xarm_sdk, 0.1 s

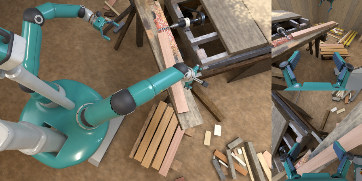R 493 -586 893, 42 -41 -81, -89 1 -46, 96. L 571 -34 838, 0 -95 -32, -100 1 -4, 96. Camera 39 -467 1765, 27 14 -95, 46 -89 0
right.set_servo_cartesian([492.7, -585.5, 893.4, -150.3, -20.8, -102.2])
right.set_gripper_position(850)
left.set_servo_cartesian([571.1, -34.3, 837.8, -172.1, -71.2, -98.0])
left.set_gripper_position(850)

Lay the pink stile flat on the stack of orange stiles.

right.set_servo_cartesian([495.4, -578.8, 864.0, -162.0, -18.9, -111.3])
left.set_servo_cartesian([583.6, -76.6, 826.4, -176.4, -67.4, -97.0])
